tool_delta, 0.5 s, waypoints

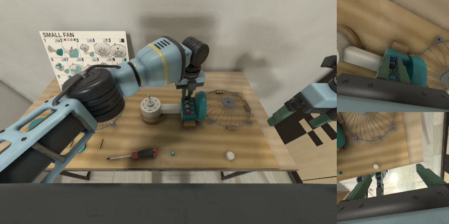R 351 289 172, 0 100 1, 100 0 -3, 110. L 83 410 379, 0 100 -1, 99 0 17, 16. Base. Head 0 55. Camera 515, 0 82 58, 100 0 0

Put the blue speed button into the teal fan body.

R500499500 L500500513500500500484 B500500500
